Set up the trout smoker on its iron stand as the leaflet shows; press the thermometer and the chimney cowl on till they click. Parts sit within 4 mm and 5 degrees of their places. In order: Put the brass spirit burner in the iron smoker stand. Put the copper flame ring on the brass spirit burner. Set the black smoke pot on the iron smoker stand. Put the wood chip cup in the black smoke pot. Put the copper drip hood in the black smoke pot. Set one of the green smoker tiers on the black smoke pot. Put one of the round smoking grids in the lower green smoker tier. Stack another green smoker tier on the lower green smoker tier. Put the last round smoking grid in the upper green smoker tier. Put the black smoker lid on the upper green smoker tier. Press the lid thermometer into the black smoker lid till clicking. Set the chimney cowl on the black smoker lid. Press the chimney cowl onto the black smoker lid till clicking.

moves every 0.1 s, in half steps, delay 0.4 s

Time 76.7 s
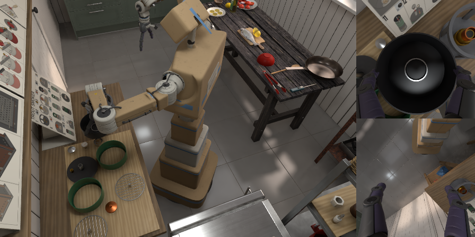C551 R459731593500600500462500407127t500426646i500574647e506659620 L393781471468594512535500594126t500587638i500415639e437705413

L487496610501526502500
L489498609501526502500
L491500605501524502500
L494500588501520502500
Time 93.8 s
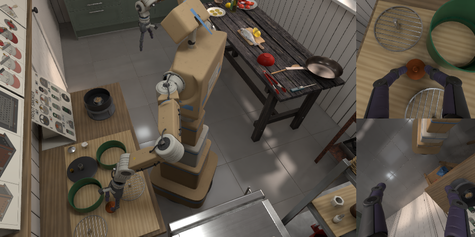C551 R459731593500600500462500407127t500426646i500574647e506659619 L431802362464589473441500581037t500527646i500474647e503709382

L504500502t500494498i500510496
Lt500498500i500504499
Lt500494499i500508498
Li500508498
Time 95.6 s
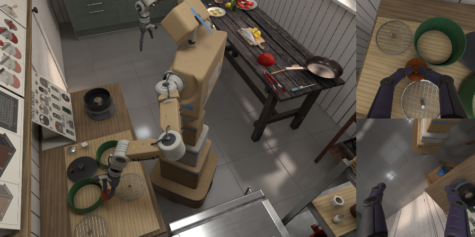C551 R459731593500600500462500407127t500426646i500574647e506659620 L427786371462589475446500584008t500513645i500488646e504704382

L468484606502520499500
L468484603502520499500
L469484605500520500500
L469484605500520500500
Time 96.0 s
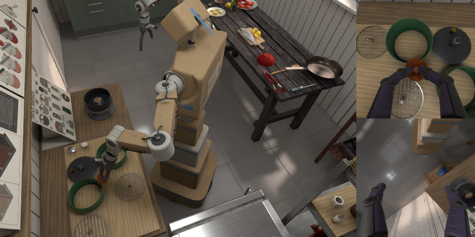C551 R459731593500600500462500407127t500426646i500574647e506659620 L419783392459589480458501591008t500513646i500489646e493704382

L471484607500520500500
L472484606500520500500
L473484607500520500500
Re499500498 L474484609500520500500e412492566
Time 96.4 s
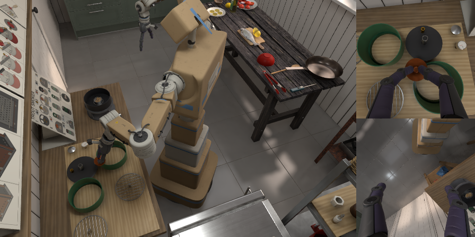C551 R459731593500600500462500407127t500426646i500574647e506659620 L411780414456589487472500596008t500513646i500489646e475705385

L476484608500520500500e418480572
L475482606500520500500e427468578
L478484607500520500500e437460578
L478482604500520500500i500509497e447456582
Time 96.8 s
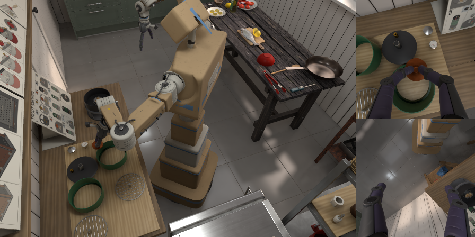C551 R459731593500600500462500407127t500426646i500574647e506659620 L404778437455589493486501599008t500513646i500489646e455706395

L479482608500522500500e452450590
L481484607500520500500t500493497i500511495e463452588
L481484607501520502500t500491496i500513494e470464588
L481486604503520501500t500490496i500515493
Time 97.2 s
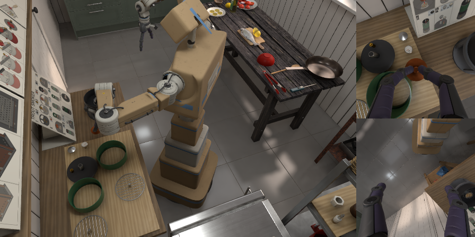C551 R459732593500600500462500407127t500426646i500574647e506659620 L397775460455589500501501600008t500513646i500489646e439700411

L482488606503520501500t500489495i500516492
L485494607500520500500t500488495i500518492
L485502607500520500500
L485516604501520502500
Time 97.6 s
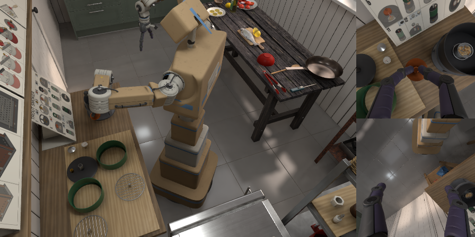C551 R459731593500600500462500407127t500426646i500574647e506659619 L392772483455589506516501599008t500513646i500489646e430690430

L489528594501518502500
L493536572501514502500
L496534548503510501500
L498518523
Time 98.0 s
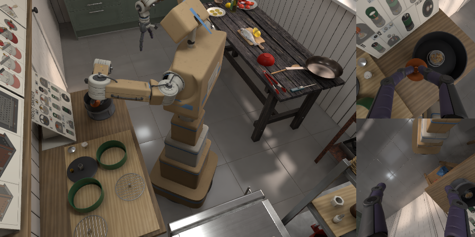C551 R459731593500600500462500407127t500426646i500574647e506659619 L387772506457590512530501595007t500513646i500489646e426690448

hold
L502498496501500502500t500490496i500515493
Lt500494497i500509496
L503500498t500495498i500507497
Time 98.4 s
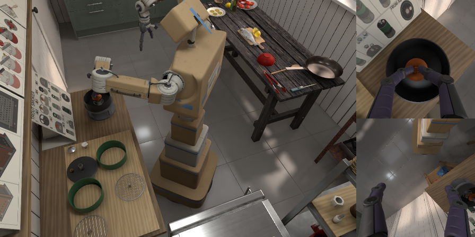C551 R459731593500600500462500407127t500426646i500574647e506659619 L385779522459590517540501592007t500513646i500489646e425696462

L503508498
L502514496
L502516496
L502514496
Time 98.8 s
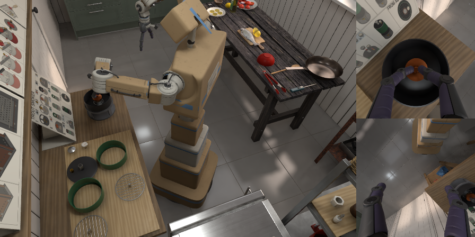C551 R459731593500600500462500407127t500426646i500574647e506659620 L384780523458589518541501591008t500513646i500489646e425696462

L503508498
hold
Lt500493497i500510496
Lt500492497i500512495
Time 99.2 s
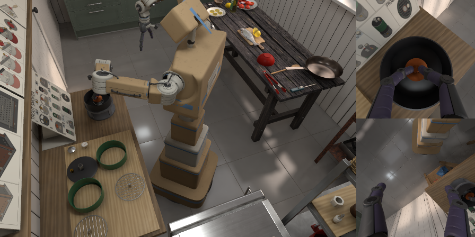C551 R459731593500600500462500407127t500426646i500574647e506659620 L384783523459589518540501591008t500513646i500489646e425698462

Lt500493497i500510496
L504498499t500498499i500503499
L504496499t500501500i500499500
Lt500503500i500496500
L502492499t500505500i500495500
L504474495t500517500i500482500
L508456487500498500500t500527500i500472500
L516458460499496498500t500534500i500464500
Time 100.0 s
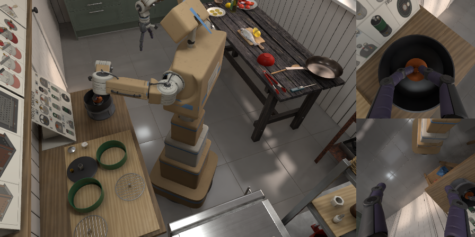C551 R459731593500600500462500407127t500426646i500574647e506659619 L384784522458589518541501591010t500514646i500488646e425699462

L526470432498494497500t500537500i500462500
L533484410498494497500t500535498i500461498
L538494399498492497500t500534491i500461489
L542504394499490496500t500534481i500461481
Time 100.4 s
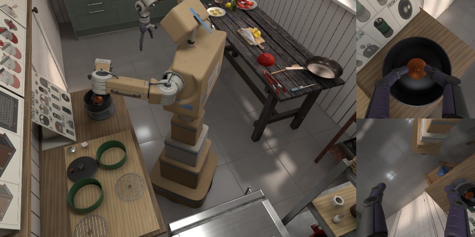C551 R459731593500600500462500407127t500426646i500574647e506659620 L385780521458589518540501592042t500531646i500472646e425696460

L541508393498490494500t500525483
L541518396497492495500t500514488
L540528398497492495500
L540534401498492494500t500505495
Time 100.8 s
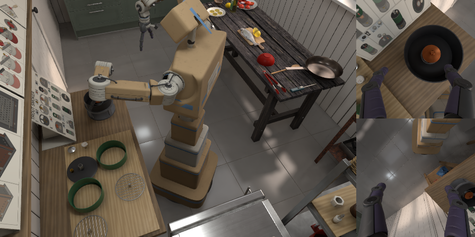C551 R459731593500600500462500407127t500426646i500574647e506659620 L391776504459590515536501593126t500577644i500425645e426693444

L540534398499492496500
L541532400498492497500
L540532398498492497500
L540532401498492497500
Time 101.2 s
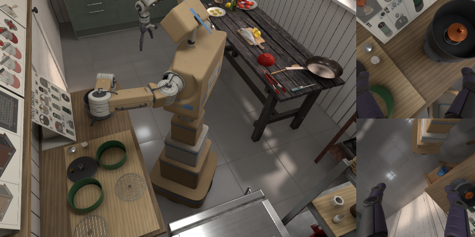C551 R459731593500600500462500407127t500426646i500574647e506659620 L400780482461591512530500595126t500600628i500399629e431696425

L540532401499492496500
L541530403499490496500
L537528408498492497500
L531524424498494497500
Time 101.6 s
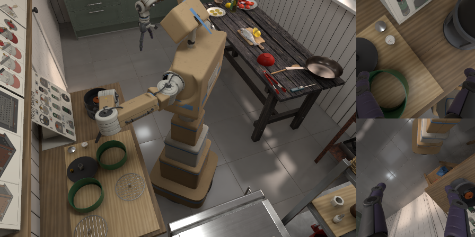C551 R459731593500600500462500407127t500426646i500574647e506659619 L408787461463592509525500597126t500602627i500399629e443702405

L524518446499494498500
L514508471
hold
L503496501500500500500
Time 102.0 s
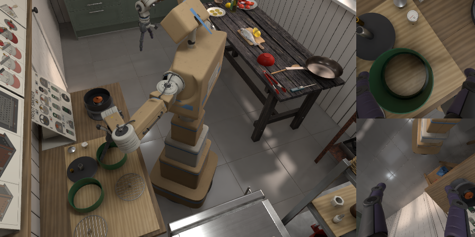C551 R459731592500600500462500407127t500426646i500574647e506659620 L416795440465594506519500598126t500602627i500399629e463708390

hold
L501498502t500494505i500507504
L500510500t500488510i500513509
L502522499t500489509i500513509
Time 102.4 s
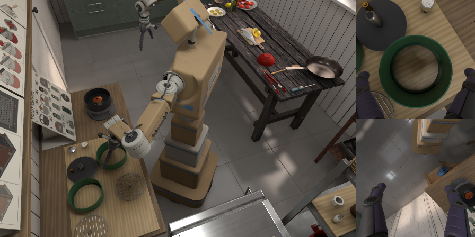C551 R459731593500600500462500407127t500426646i500574647e506659620 L419798432466594505516500599126t500602627i500399629e470709387

L503518501t500485511i500511508
Lt500486509i500510506
Lt500495503i500512506
Lt500485506i500533512
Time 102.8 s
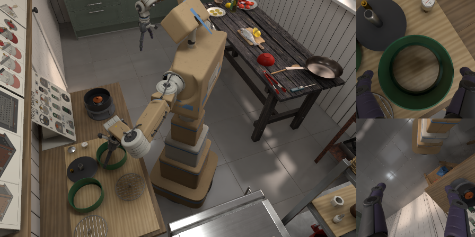C551 R459731593500600500462500407127t500426646i500574647e506659619 L419799432466594505516500599126t500594633i500407635e470709387

Lt500472509i500552512
Lt500467510i500558511
Lt500467511
hold
